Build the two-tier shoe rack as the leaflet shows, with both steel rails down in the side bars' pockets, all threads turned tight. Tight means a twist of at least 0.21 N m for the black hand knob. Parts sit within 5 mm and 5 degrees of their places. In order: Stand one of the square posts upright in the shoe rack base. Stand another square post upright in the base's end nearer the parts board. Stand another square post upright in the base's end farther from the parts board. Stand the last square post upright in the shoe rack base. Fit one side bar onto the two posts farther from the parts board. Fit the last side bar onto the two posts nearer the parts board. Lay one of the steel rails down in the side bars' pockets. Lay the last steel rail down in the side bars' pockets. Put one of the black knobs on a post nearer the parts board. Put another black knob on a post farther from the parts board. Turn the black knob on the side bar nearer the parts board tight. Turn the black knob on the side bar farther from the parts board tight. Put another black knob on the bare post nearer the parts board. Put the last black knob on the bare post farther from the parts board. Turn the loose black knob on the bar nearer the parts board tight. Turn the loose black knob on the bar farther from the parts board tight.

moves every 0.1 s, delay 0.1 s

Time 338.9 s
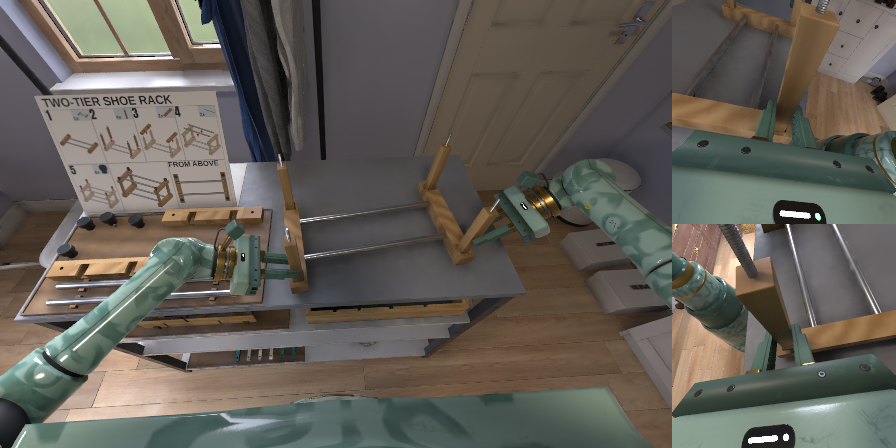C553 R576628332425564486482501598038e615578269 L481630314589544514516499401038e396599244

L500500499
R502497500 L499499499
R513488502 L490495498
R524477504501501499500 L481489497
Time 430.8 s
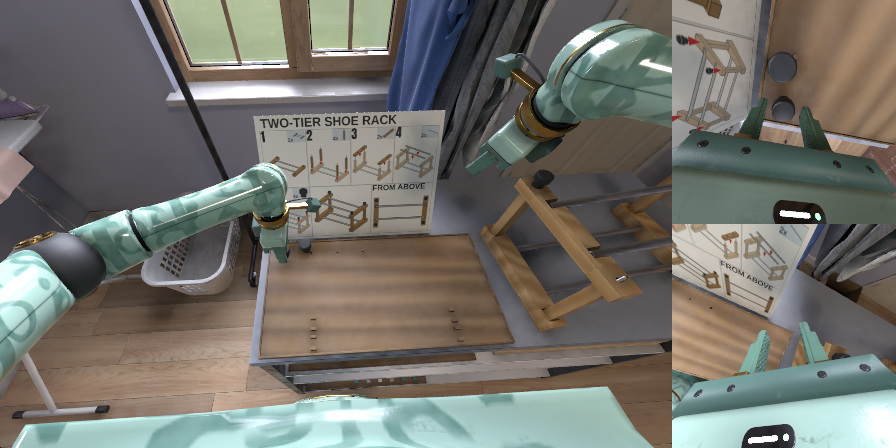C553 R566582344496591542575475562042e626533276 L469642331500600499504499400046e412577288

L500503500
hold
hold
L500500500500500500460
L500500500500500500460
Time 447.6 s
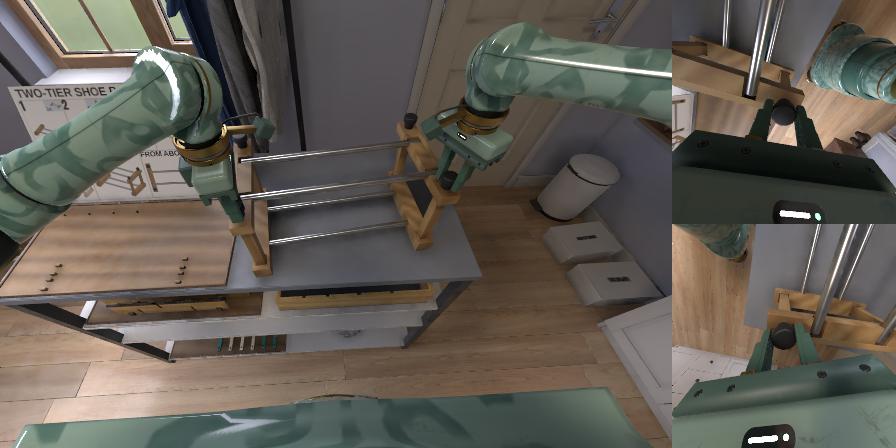C553 R555594343500600501466500594030e609529295 L456594325500600499503499400031e397560289

R500503500500563501500 L500504500500563500500e500502499
R500503500500562501500 L499504500500562500500e500503499
R500503500501562501500 L500504500500563500500e500503499
R500503500501562500500 L500504500500562500500e500503499
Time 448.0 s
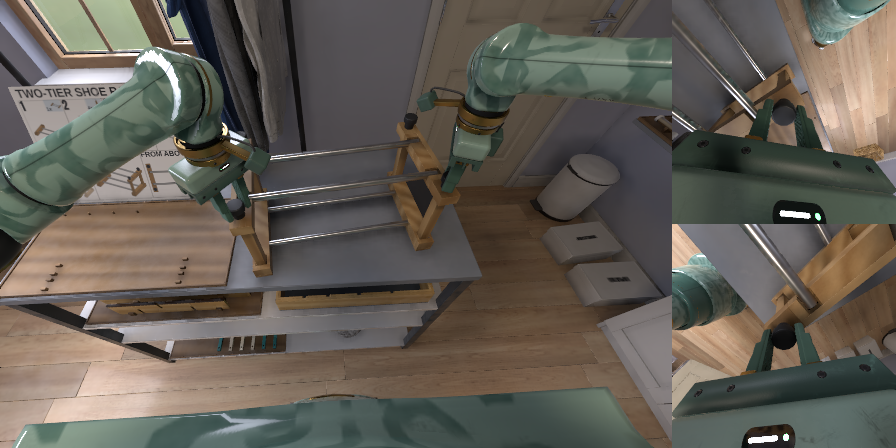C553 R555594343500600500553500585030e608524295 L456594325500600499423500436031e397561289

R500503500500562500500 L500504500500562500500e500502499
R500503500500563501500 L500504500500563500500e500502499
R500503500500562501500 L499504500500562500500e500502499
R500503500500561501500 L499504500500562500500e500502499
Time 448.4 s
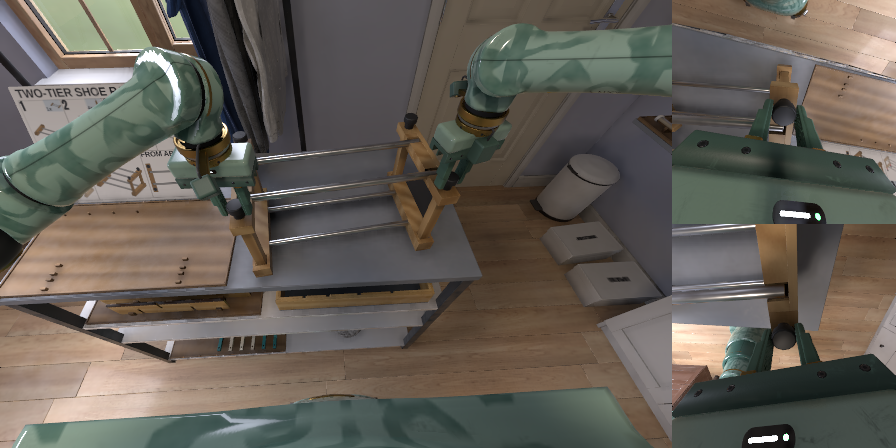C553 R555594343500600501599500511030e606519295 L456594325500600500402500520031e397561289

R500503500500561501500 L499504500500562500500e500502499
R500503500500562501500e496494501 L500504500500562501500e500502500
R500503500500562501500e500501500 L500504500500561501500e501504499
R500503500500563501500 L500504500500562501500e504511498
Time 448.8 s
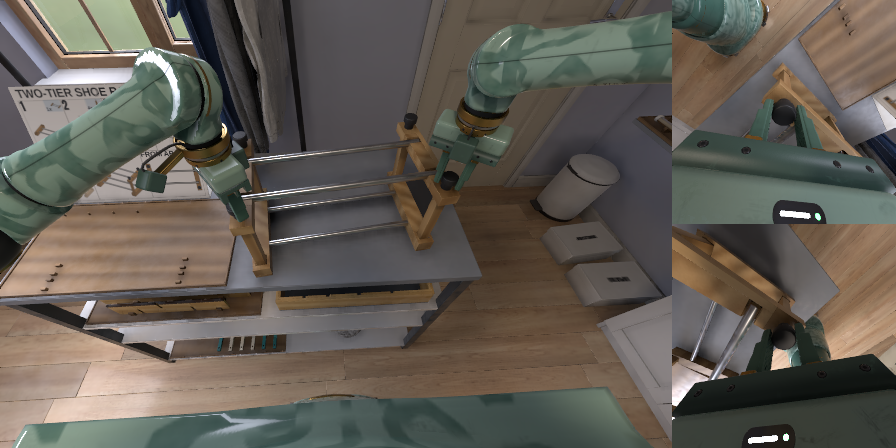C553 R555594343501600501572500430030e604515295 L456594325500600500454500589031e397561289

R499503500500555501512e498496500 L499504500500555500512e506515497
R499503500500513501500 L499504500500514500500e502507499
R500502500501469501500 L500503500500469500500e496493500
R501499499501445500500 L501499499500444500500
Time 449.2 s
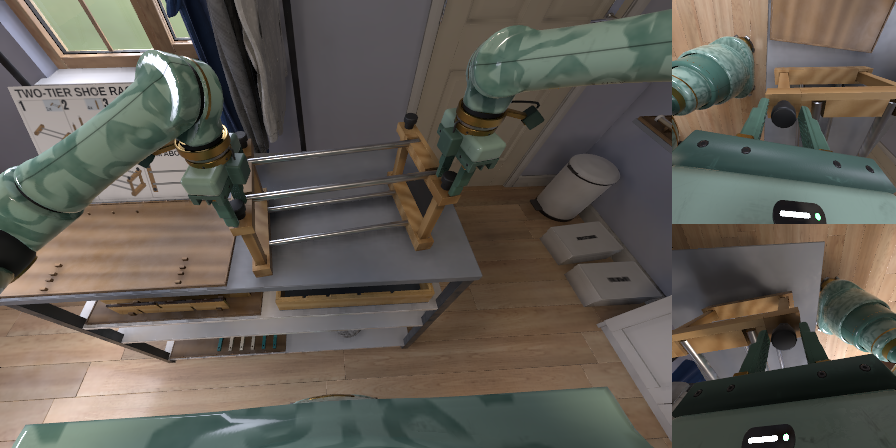C553 R555595342500600500535500406042e605516294 L456595324500600499496501600043e398562287

R500499498500439499500 L501498499500439500500
R499500499500437499500 L500499499500438500500e494483502
R499500501500438500500 L499500501500438500500
R500500500500439499500 L500499500500439500500
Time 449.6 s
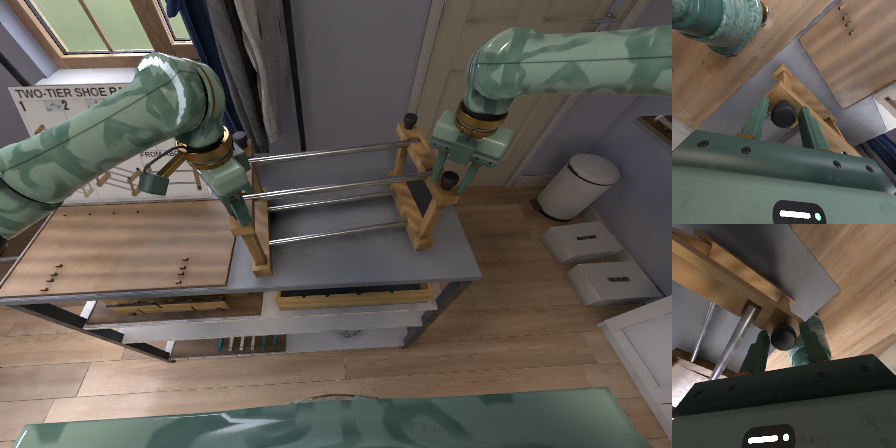C553 R555595342500600500594500467042e607522295 L456595325500600500421500561043e395555289

R501500499500438499500 L500499500500438500500
R500500499500438499500 L500499499499438500500
R500500500500438499500 L500500499499438500500
R500500500500438499500 L501499500500438500500e498487501
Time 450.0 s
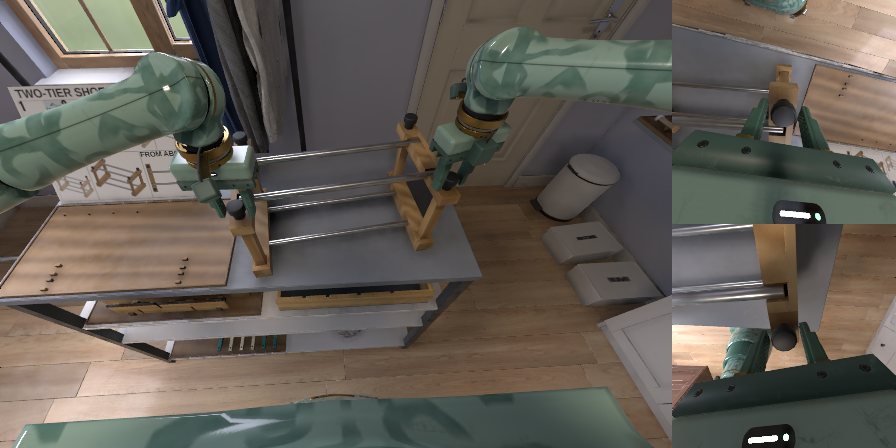C553 R555595342500600500585500552042e608528295 L456595325500600499403499477043e393547289

R500500499500437500500 L501499500500438500500
R500500499500439500500 L500499499500439500500
R500500499500439499500 L500500499500439500500
R500500500500438499500e499508501 L500500499500439500500
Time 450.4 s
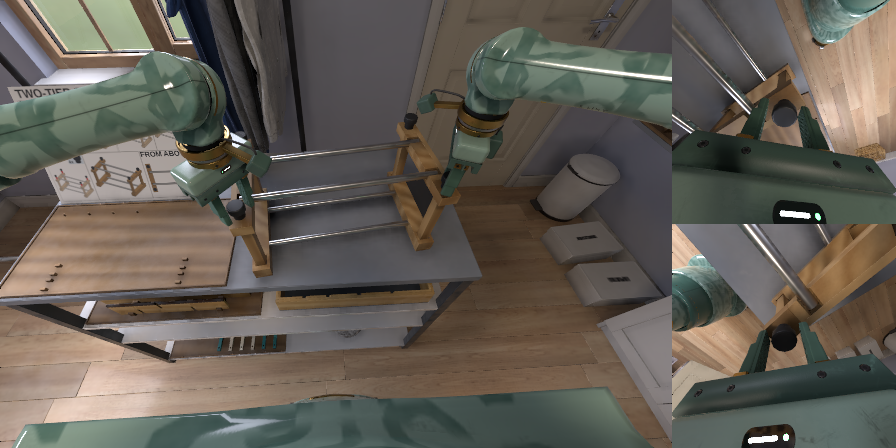C553 R555595342500600500512500599042e609534294 L456595325500600500458500409043e392541290

R500500500500438499500 L500500500499438500500
R500499500500439499500 L500499500499438499500
R500500499500439499500 L501499499500438499500
R500500499500438500500 L500499499500439500500
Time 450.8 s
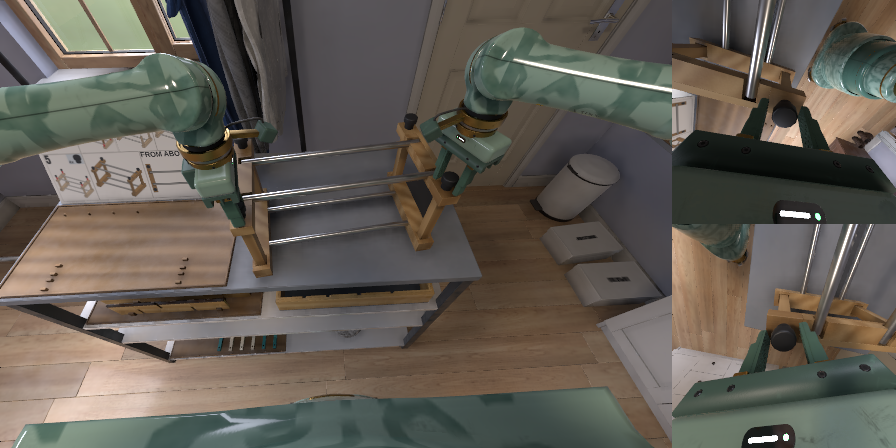C553 R555595342500600500430500572042e609538294 L456595325500600500544500410043e392535290

R500500499500438500500 L500500499499438500500
R500499500500438499500 L501500500499438500500
R500499500501438499500 L501499500499439500500
R500500499500437500500 L500499499499438500500
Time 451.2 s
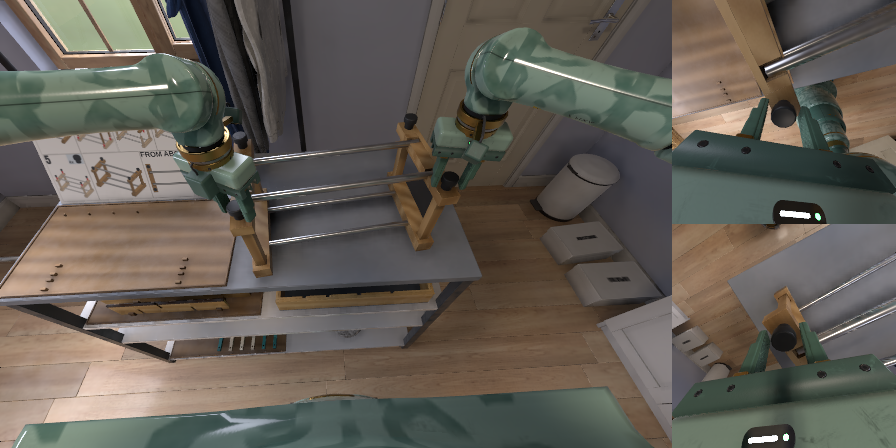C553 R555595342500600500401500490042e609543294 L456596325500600500598500479043e393528290

R500500499500439500500 L500499499500439500500
R500500500500439499500 L501499499500438500500
R500500500500447499478 L500500499500446500478
R500500500500486500500 L500500500500487499500
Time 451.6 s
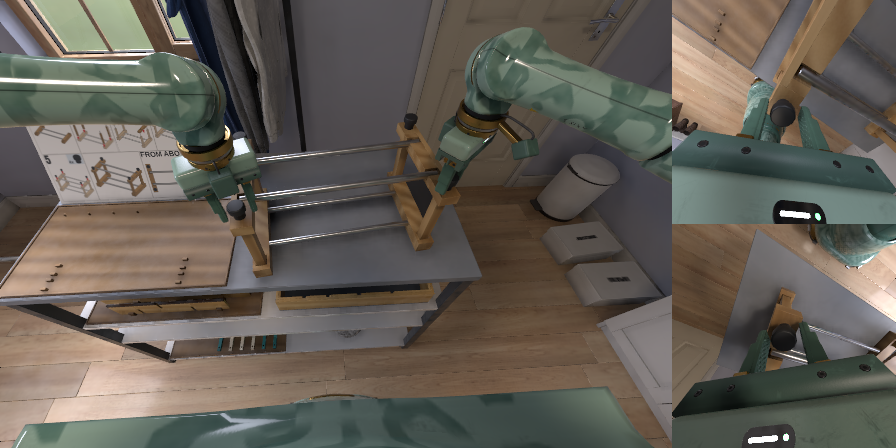C553 R555595342500600500444500417042e608548294 L456595325499600500579501562043e395521290

R500500499500531501500 L500499500500532499500e496514500
R500500499500556501500 L500499500500555500500
R500500499500561500500 L500500500501561500500
R500500499500562500500 L500500500501562500500
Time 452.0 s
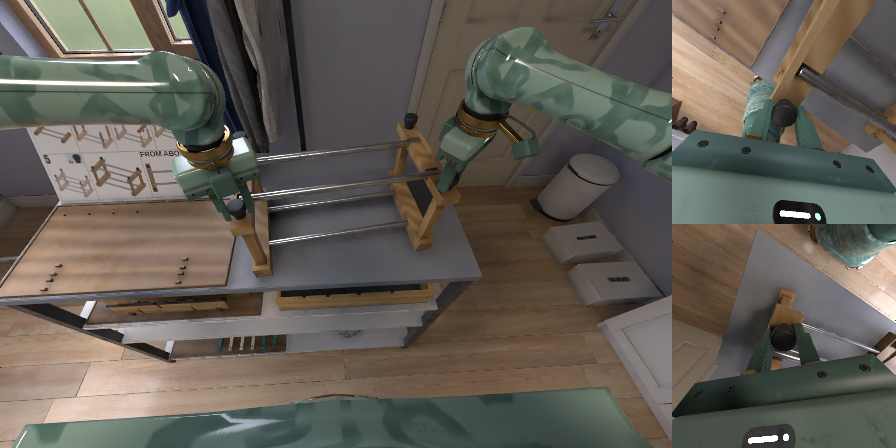C553 R555595342500600500415500447030e609544294 L456595325500600499597501524031e393527290

R500500500500562501500 L499500499501562500500
R500500500500562501500 L499499500501561500500
R500500499500561501500 L500499500501561500500
R500500499501561501500e501485500 L500500500501562500500
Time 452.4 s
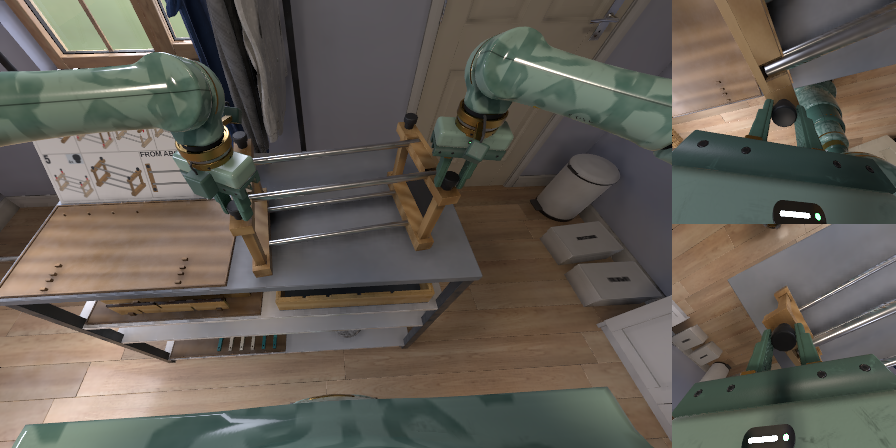C553 R555595342500600500406501534030e609540294 L456595325500600499579499439031e392533290

R499500500501562501500 L500500500501562500500
R499500500501562501500 L499499500501562500500
R499499500501563501500 L500499500501563501500
R500499500501563501500 L500499500502563500500
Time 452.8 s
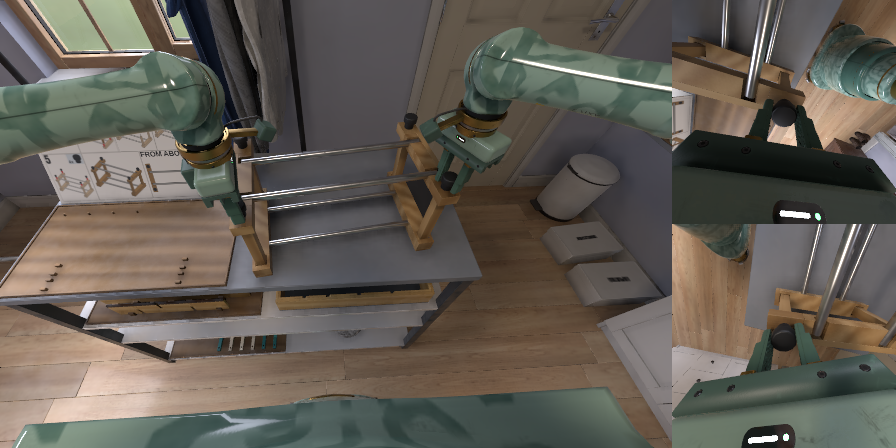C553 R555595342501600500466501594030e609534295 L456595325500600499502499400031e392539290

R500499500501562501500 L500500500502562500500
R500499500501562501500 L499500500501562500500
R500499501501562500500 L500500500501562500500e502519499
R501500501501562500500 L500500500501562500500
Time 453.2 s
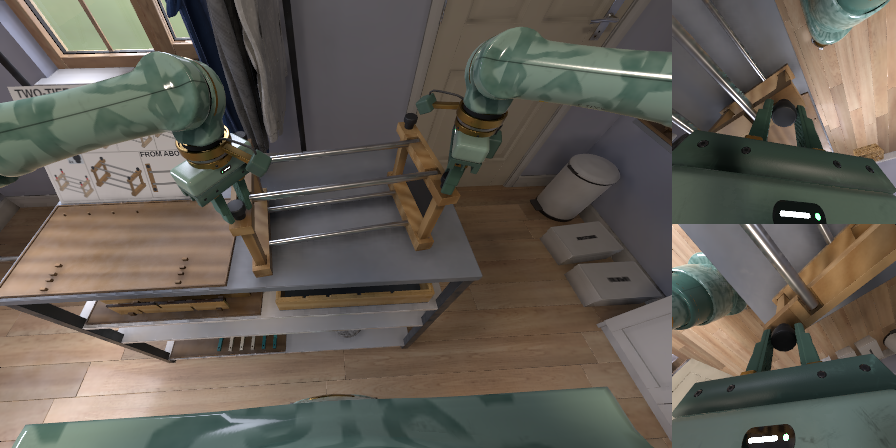C553 R555595342500600499553501585030e608529295 L456595325500600499423499436031e393546289

R501500500501562500500 L500500499501561500500
R501499499501562500500 L500500499501562500500
R500499499501561500500e496483500 L500500499500562500500
R500500500500562500500 L500500500500562500500
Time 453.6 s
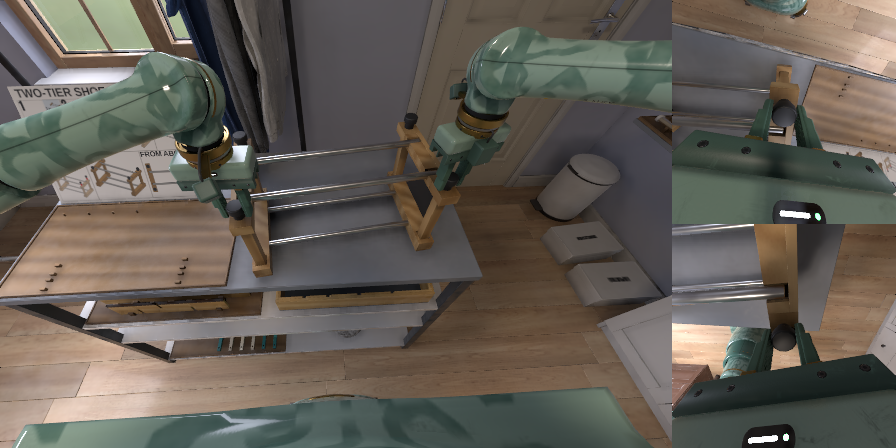C553 R555595342499600500599500512030e607524294 L456595325500600500402500520031e394552289

R500500500500562500500 L499500500500562500500e506520498
R500500499500562500500 L499500499500562500500
R500500500500562501500 L500500499500562500500
R500500500500562501500 L500500500500562500500
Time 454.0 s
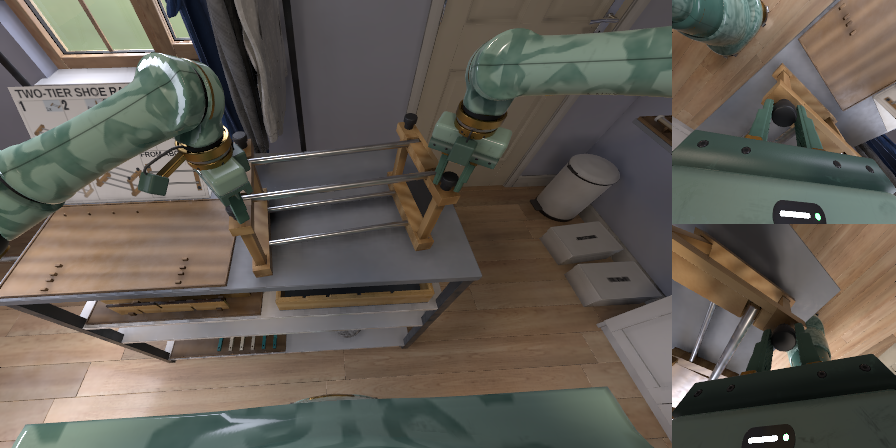C553 R555596342500600500572500430030e605518295 L456595325500600499454501589031e396560288

R500499500501558501500 L500500500500558500500e508518498
R500499500501537500500 L500500500500537500500
R500499500501515500500 L500500499500515500500
hold
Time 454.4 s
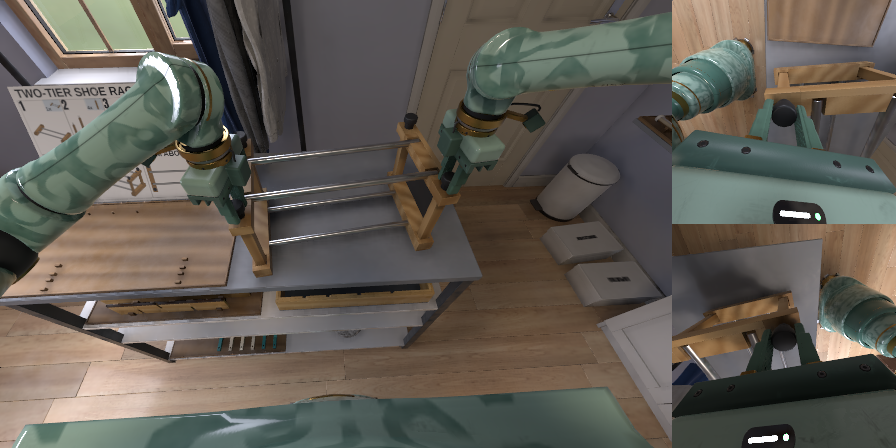C553 R555595342501600499513499401030e603514295 L456595325500600500519500598031e399565287

hold
R500500500502476500512 L500500499500475501512
R500500500502452500500 L499501499500451500500
R499500499501440500500 L500500500500440500500e492485501
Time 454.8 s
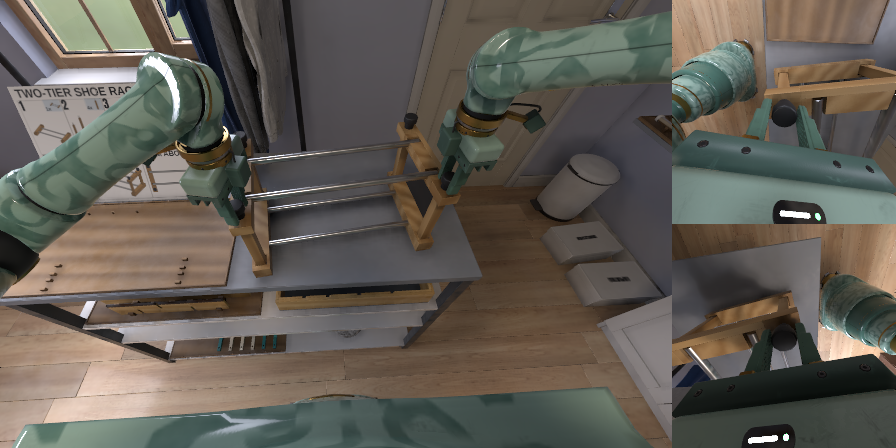C553 R555595342500600501534500406042e605517295 L456595325499600500497500600043e397562288

R500499499500438500500 L500500500500439500500
R500499500500438499500 L500499500500438500500
R500500500501438499500 L500499500500438500500
R500500499501439499500e503510500 L501499499500439499500
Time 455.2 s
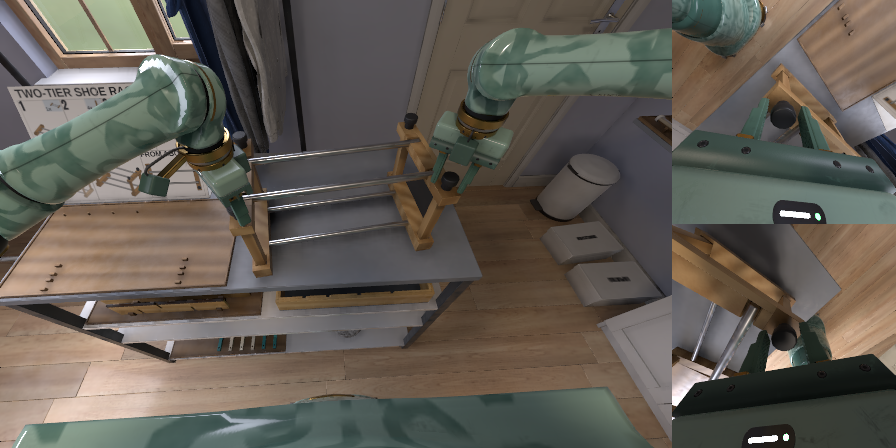C553 R555595342500600501594501467042e607523294 L456596325499600500420500560043e394554289

R500500499500438499500 L500499499500438499500
R500500499500438499500 L500499499500438500500e496486501
R500500500500439499500 L500499500500439500500
R501500500501439499500 L501500500500439500500
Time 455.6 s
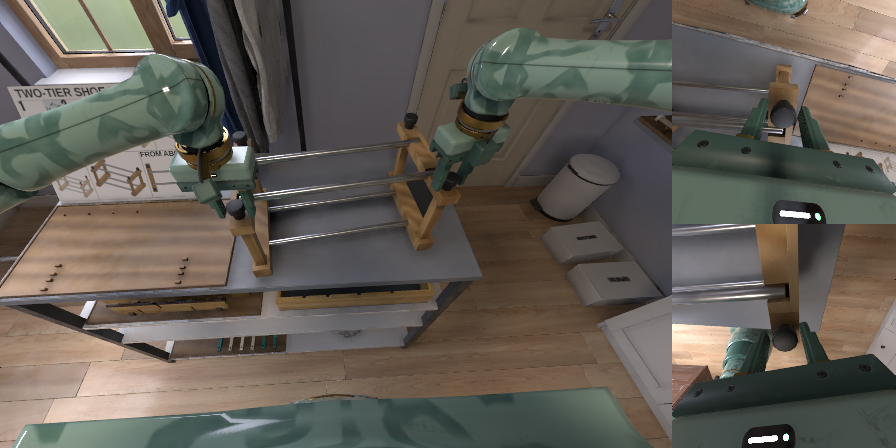C553 R555595342499600501585500553042e609528294 L456595324500600500403500476043e393548289

R500499500501437499500 L500499500500437500500
R500499499501438499500 L500499499500438500500
R500499499500438499500 L500499499500437499500
R500500499500439498500 L500499499500439499500
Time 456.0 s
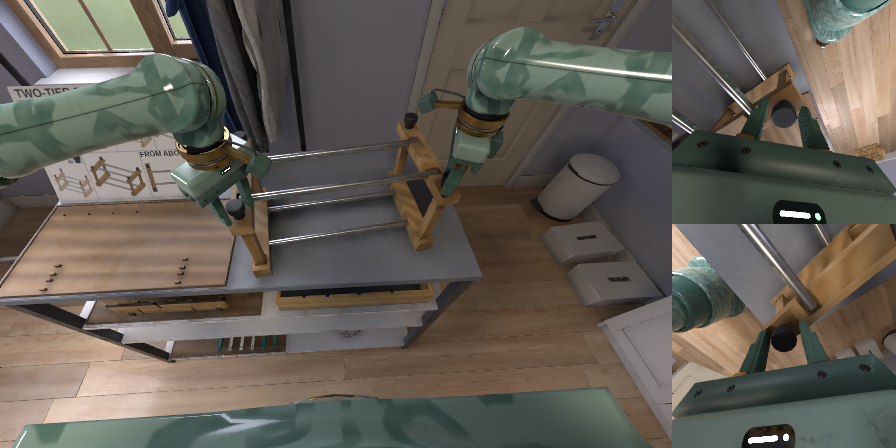C553 R555595342499600501512499599042e610533294 L456595325499600500458500409043e392541289

R500500500501438499500 L500499500499439499500
R499500500501438499500 L501499500499438500500
R500500499500438499500e500508500 L501499499499438500500e502488501
R500500499500437499500 L501499499500438500500
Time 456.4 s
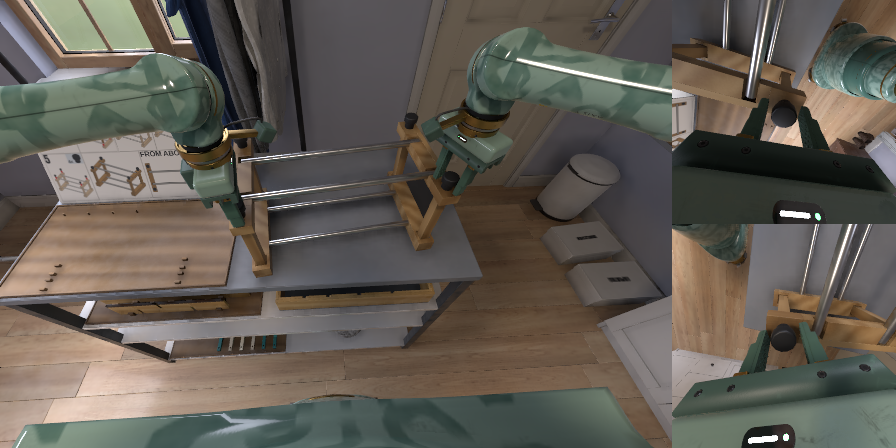C553 R555595342499600501430499571042e609538294 L456595325499600500545500411043e392534290

R500499500501439499500 L500500499500439499500
R500500499501439499500 L500500500500438499500
R500500499501438499500 L500499500499438500500
R500500500500437499500 L500499500499438500500
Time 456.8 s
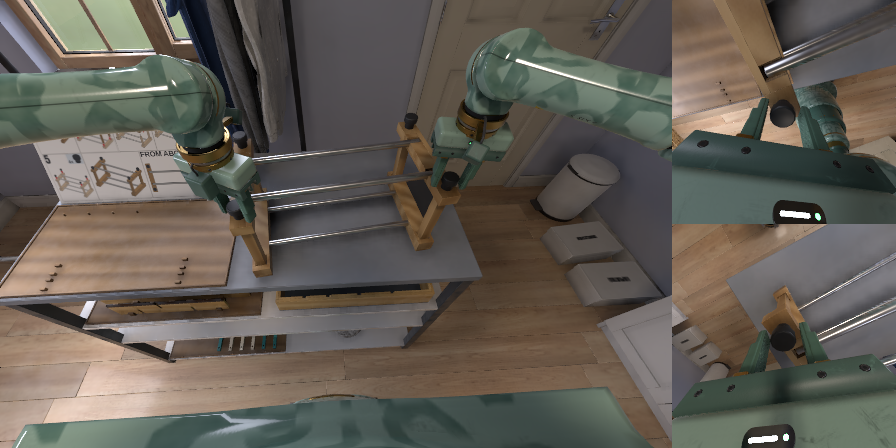C553 R555595342499600501400500491042e609543294 L456596325500600500598500478043e393529290

R500500500500437499500 L500499499500437500500
R500499500500438499500 L500500499500438500500
R500499499501447499477 L500499499500447499477
R500500499501486500500 L500499500500486499500
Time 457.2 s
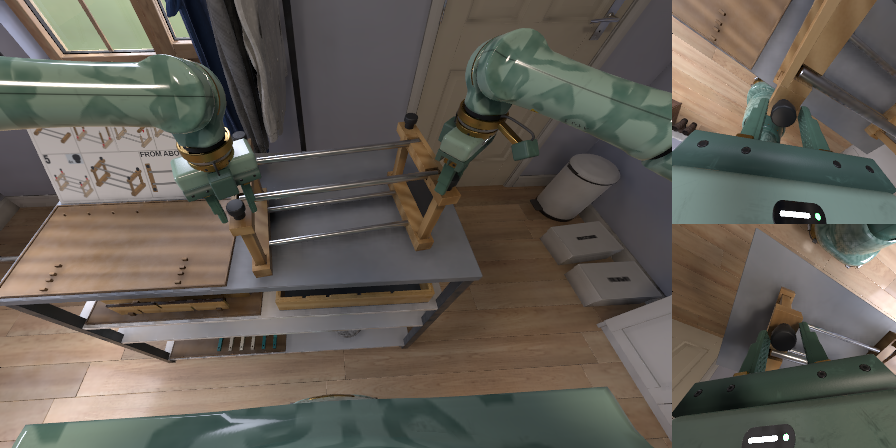C553 R555595342500600501445500417040e609548294 L456596325499600500578501562043e394522290

R500500499500531501500 L500500499500531500500
R500500500500556501500 L500500500500556500500
R500500500499562501500 L500500500500562500500
R500500499499562501500 L499500499501562501500
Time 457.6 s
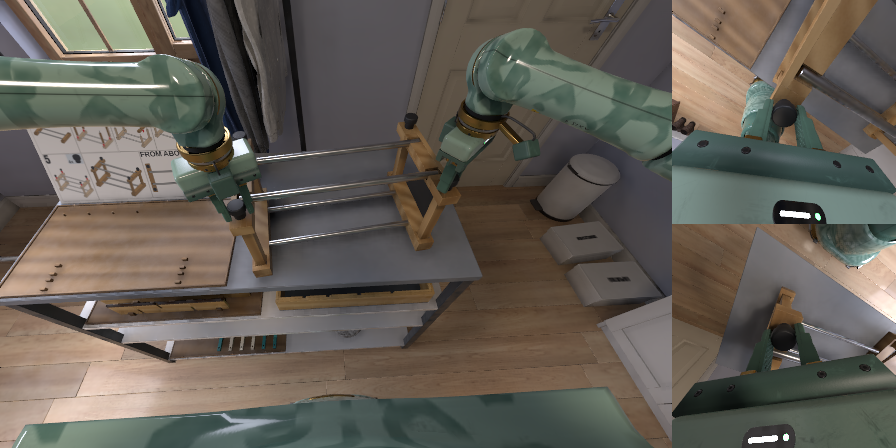C553 R555595342500600501416500446030e609544294 L456596325500600500597500525031e393527290

R500500499500563501500 L499500500501563501500
R499500499500561501500 L499500500501561501500
R499500499500562502500 L499500500501562501500
R499500499500562502500 L499500500501562501500
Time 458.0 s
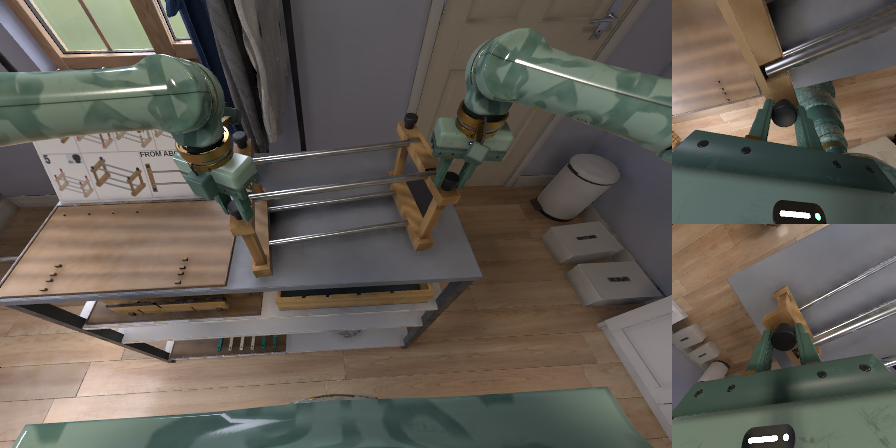C553 R555595342501600501405500533030e609539294 L456596325501600500580499440031e392533290

R500500500500562502500e501486500 L500500500501562501500e500518500
R500500500500562502500 L500500499501561501500
R500500500501562502500 L500500499502562501500
R500500500501562501500 L500500500502563501500
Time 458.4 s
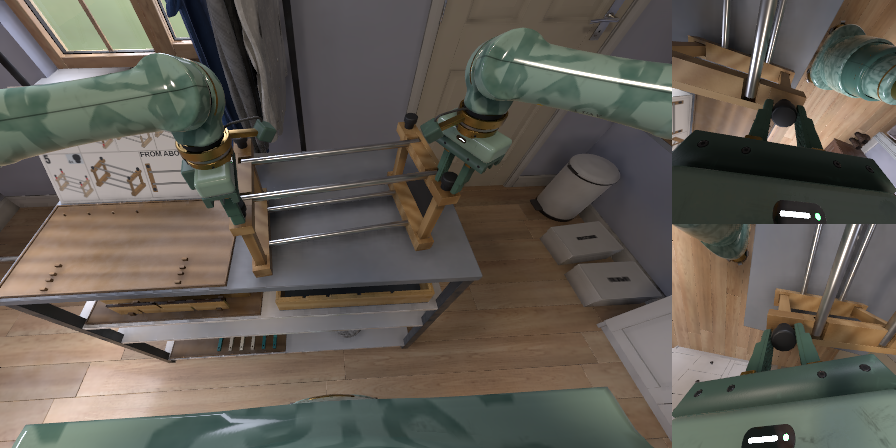C553 R555595342500600500467500594030e609534294 L456596325500600499503499400031e392540290

R500500500501562501500 L500500500501562500500
R500500500501563501500 L500500500501562500500
R500500500501562501500 L500500500501562500500
R500500500500562501500 L500500499501563500500
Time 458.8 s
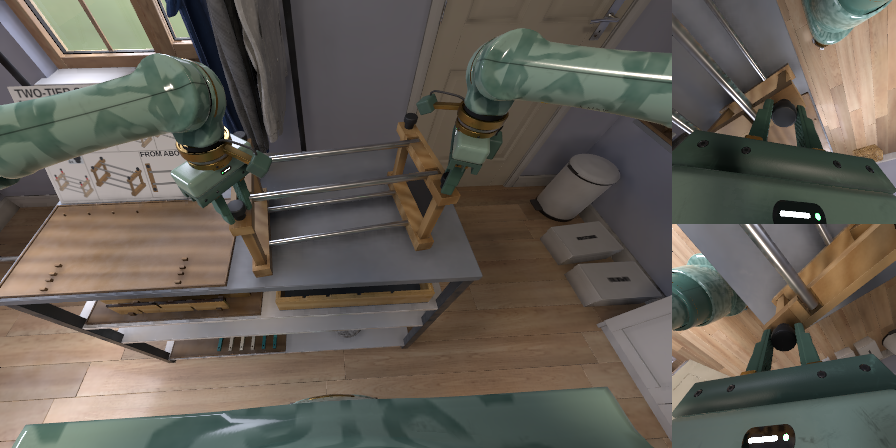C553 R555596342500600500553500585030e609530294 L456596325500600500423500436031e393546289

R500500500500561501500 L500500499500561500500e503519498
R500500500500562501500 L499500499500562500500
R500500500500563501500e497485500 L499500499500563501500
R500500500500562501500 L499500500501562501500
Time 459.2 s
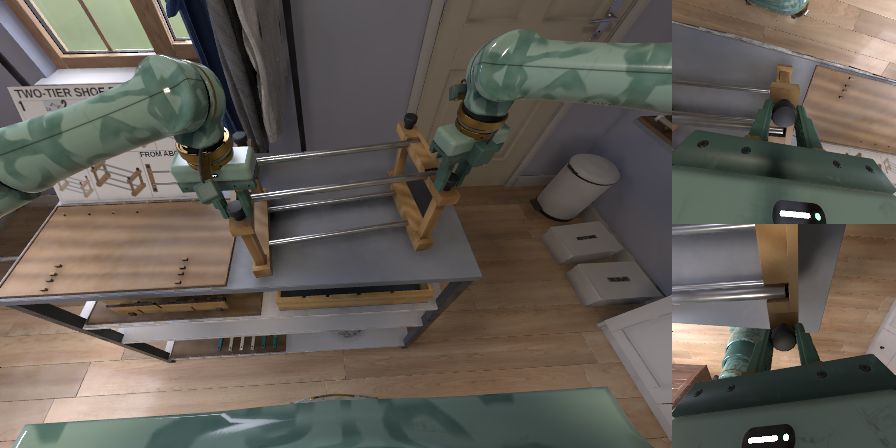C553 R555596342500600501599500513030e608524294 L456596325500600500402500519031e394554288

R500500500500562501500 L500500500500562501500
R499500499500562501500 L499500500500562501500
R499500499500562502500 L499500500501562501500e508519498
R499500500500563502500 L499500500501563500500
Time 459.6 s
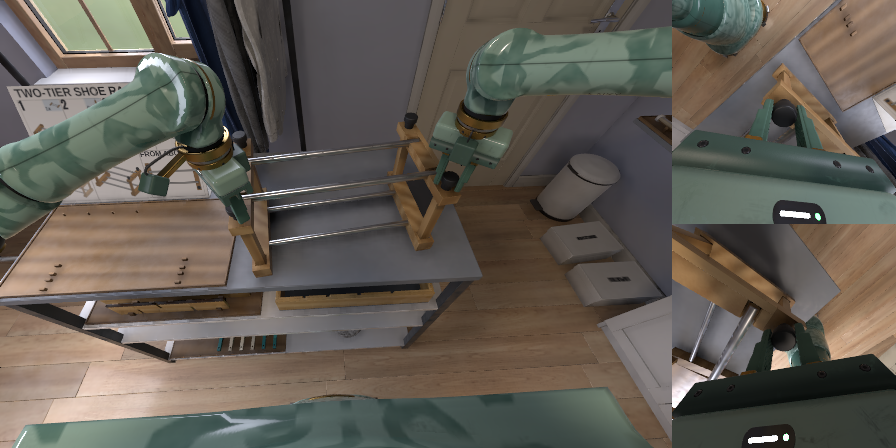C553 R555595342500600501571500430030e605518295 L456595324500600499454500589031e396560288

R500500500501554502512 L500500500500554500512
R500500500501513501500 L500500500500513500500
R500499500501468500500 L500500499500468500500
R500499499501444499500 L500500499500443500500e493485501
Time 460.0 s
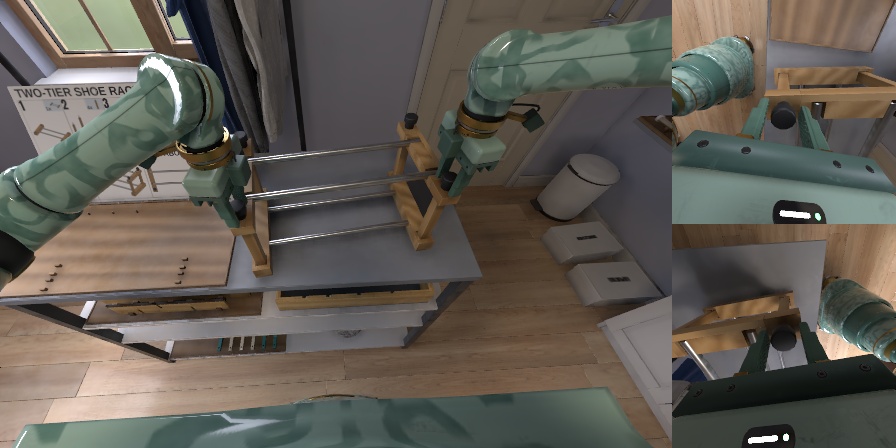C553 R555596342500600501535501406042e605517295 L456596325500600500496500600043e397562288

R500499499501439499500 L501499499500439500500
R500500499500438499500 L500499500500438500500
R500500500500438499500 L500499500500438500500
R500500500500437499500e503510500 L500500500500438500500e495485501
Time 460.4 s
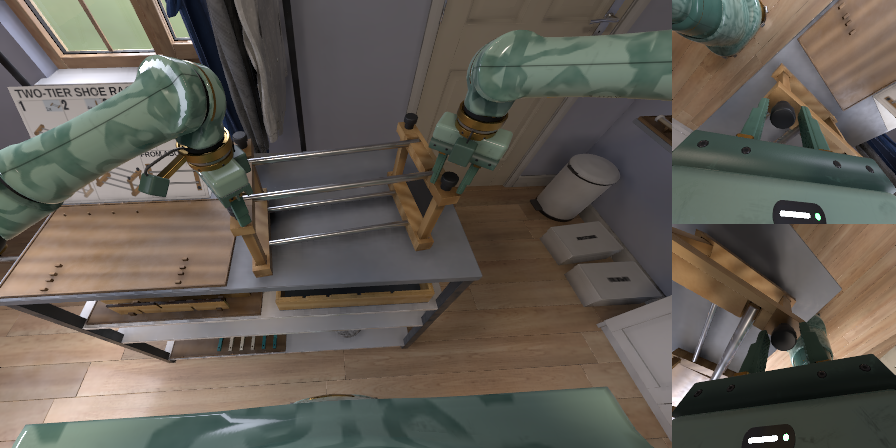C553 R555596342500600501594501467042e607524294 L456596325500600500421500561043e394554289

R500500500500438499500 L500499499500438500500
R500499499501439499500 L500499499500438499500
R500499499501438499500 L501499500500438499500
R501500499501437499500 L501499500500438500500
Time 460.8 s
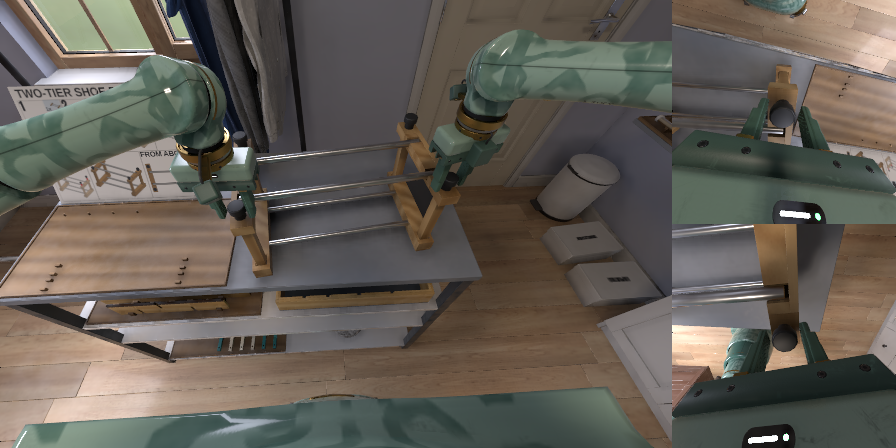C553 R555596342499600501585500553042e609528294 L456596325500600500403500475043e393548289

R500500500500439499500 L500499499500439500500
R500500500500438498500 L500499499500438500500
R499499500501438498500 L500500500499438499500e499488501
R500499499501439499500 L500500500499439499500
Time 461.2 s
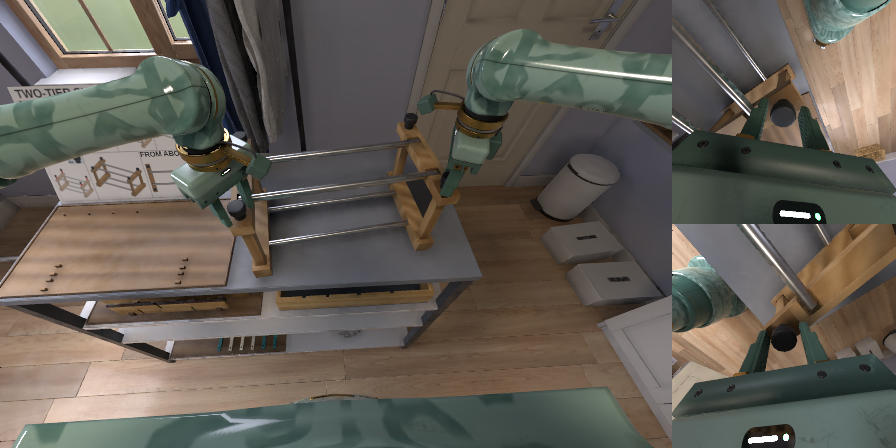C553 R555596342500600501512499599042e609533294 L456596325499600500458500409043e392541290

R500500499500438499500 L500499499499437500500
R501500499500437499500 L501498499500437500500
R500500500500438499500e501508499 L501499499500438500500
R500500500501439499500 L500500500499439500500
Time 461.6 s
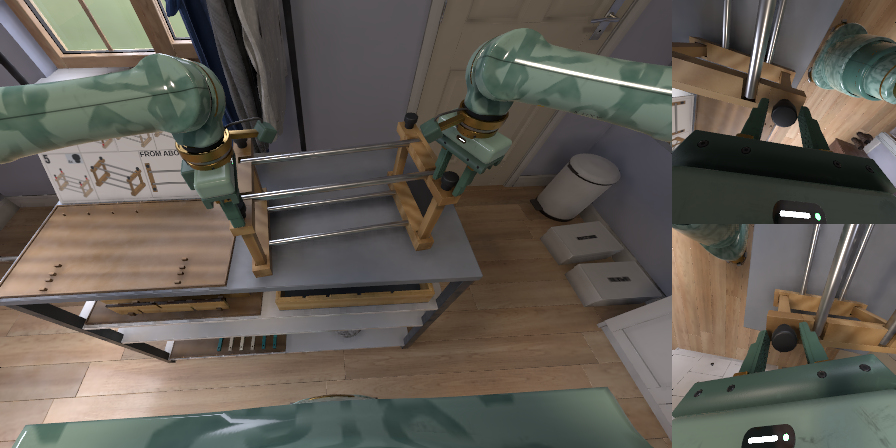C553 R555595342500600501430499571042e610538294 L456595324500600500545500411043e392534290

R500499500501438499500 L500500500499439500500
R500500499500438499500 L500499500500439500500
R500500499500439499500 L500499499500439499500
R500500499501438499500 L500499499500437499500
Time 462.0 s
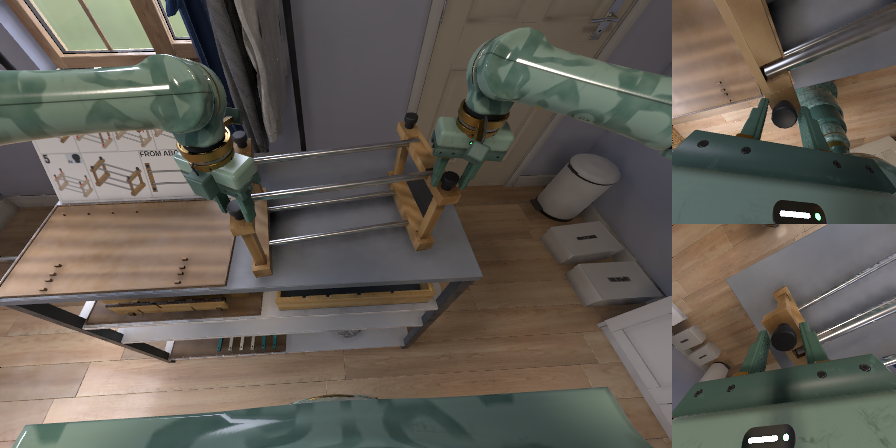C553 R555595342499600501400500490042e609542294 L456595325499600500598501478043e393528290

R500499500501438499500 L500500499499438499500
R500499500500437499500 L501500499499438500500e505487501
R500500500500442499500 L501499499500443500500
R500500499500464499500 L500499500500463500500
